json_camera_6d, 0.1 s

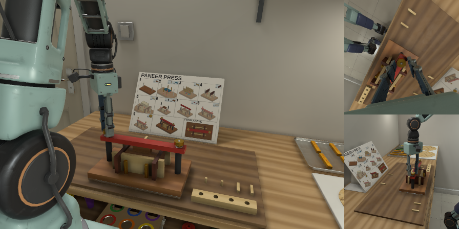R -211 42 726, -3 94 35, -52 -31 80, 39. Base. Camera 466, 3 -94 -35
{"arm": {"position": [-0.211, 0.042, 0.726], "rotation": [-0.855, 0.160, -0.493, -0.518, -0.315, 0.795], "gripper": 0.039}, "base": [0.000, 0.000, 0.000]}

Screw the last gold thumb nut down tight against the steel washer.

{"arm": {"position": [-0.211, 0.042, 0.727], "rotation": [-0.535, 0.283, -0.796, -0.845, -0.207, 0.494], "gripper": 0.039}, "base": [0.000, 0.000, 0.000]}
